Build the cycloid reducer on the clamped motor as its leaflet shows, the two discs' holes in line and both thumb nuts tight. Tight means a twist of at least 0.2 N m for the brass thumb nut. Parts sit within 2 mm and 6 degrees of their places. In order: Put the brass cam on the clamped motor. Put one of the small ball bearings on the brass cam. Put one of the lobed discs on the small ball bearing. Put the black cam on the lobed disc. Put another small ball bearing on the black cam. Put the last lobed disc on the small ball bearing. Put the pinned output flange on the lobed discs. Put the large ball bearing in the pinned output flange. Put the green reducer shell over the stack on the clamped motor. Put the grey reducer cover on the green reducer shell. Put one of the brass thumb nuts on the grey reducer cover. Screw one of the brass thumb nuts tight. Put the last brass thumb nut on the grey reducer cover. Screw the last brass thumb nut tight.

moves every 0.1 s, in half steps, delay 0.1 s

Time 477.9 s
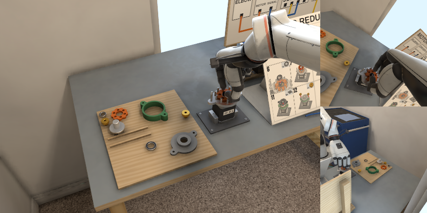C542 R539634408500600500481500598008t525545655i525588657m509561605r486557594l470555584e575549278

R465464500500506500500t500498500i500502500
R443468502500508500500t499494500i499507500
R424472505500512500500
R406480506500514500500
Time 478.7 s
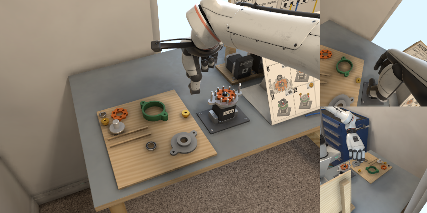C542 R510625410501600500496500600020t523537655i524597657m509562605r486557594l470555584e570549289

R395510505501514503500
R394514505499514502500
R395518505499514502500
R398522504502514501500
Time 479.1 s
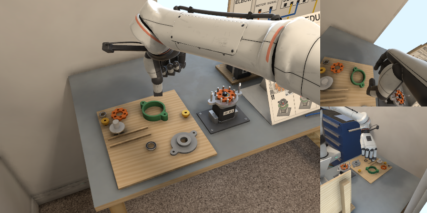C542 R486627411500600500509500600020t523537655i524597657m509562605r486557594l470555584e558552301

R395526505502514501500
R400532505499514502500
R404536505499514502500
R410542503501514503500
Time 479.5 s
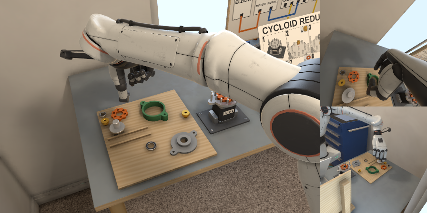C542 R464633412501600500520500598020t523537655i524597657m509562605r486557594l470555584e541560311

R418546504501512503500
R433548504501508503500
R446550503501506503500
R467544501501504503500
